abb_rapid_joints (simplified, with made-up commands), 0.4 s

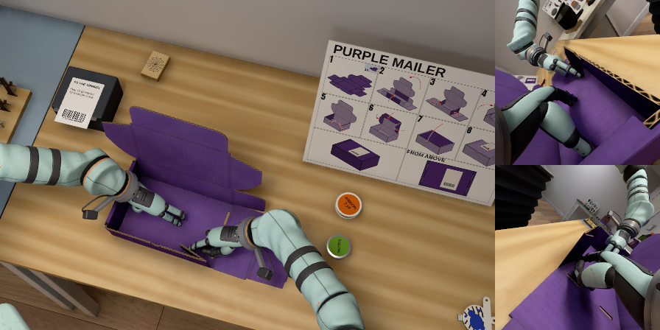R joints 66 52 -76 84 141 -58 -57, 465 -107 1, -11 16 -98, -8 98 17, 0, tips 28 66 79, 24 94 102, 5 34 54. L joints 91 43 -105 88 -62 27 119, 497 39 13, 8 -2 -100, -3 100 -2, 81, tips 13 10 102, 18 -89 104, 3 -90 105. Torso joints 229. Base. Camera 132 -304 1346, 37 14 -92, 32 -95 -1
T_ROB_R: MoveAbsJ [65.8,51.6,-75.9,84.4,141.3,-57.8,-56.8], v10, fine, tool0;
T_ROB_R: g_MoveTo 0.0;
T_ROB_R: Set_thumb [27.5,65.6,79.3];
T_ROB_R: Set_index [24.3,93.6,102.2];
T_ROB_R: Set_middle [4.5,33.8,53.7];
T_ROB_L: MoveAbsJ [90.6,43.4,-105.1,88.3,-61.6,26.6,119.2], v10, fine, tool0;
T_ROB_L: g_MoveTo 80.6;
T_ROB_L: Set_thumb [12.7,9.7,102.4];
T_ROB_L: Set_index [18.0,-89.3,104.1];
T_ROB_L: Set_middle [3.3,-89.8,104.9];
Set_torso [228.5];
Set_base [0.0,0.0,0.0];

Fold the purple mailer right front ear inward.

T_ROB_R: MoveAbsJ [65.9,51.4,-75.9,84.0,141.5,-58.1,-56.9], v10, fine, tool0;
T_ROB_R: Set_thumb [28.0,65.6,79.5];
T_ROB_R: Set_index [24.9,91.7,101.8];
T_ROB_R: Set_middle [4.6,33.8,53.6];
T_ROB_L: MoveAbsJ [90.0,42.4,-105.5,87.0,-61.7,26.7,119.2], v20, fine, tool0;
T_ROB_L: g_MoveTo 72.0;
T_ROB_L: Set_thumb [13.7,4.8,103.4];
T_ROB_L: Set_index [18.0,-88.5,104.4];
T_ROB_L: Set_middle [1.4,-84.4,106.9];
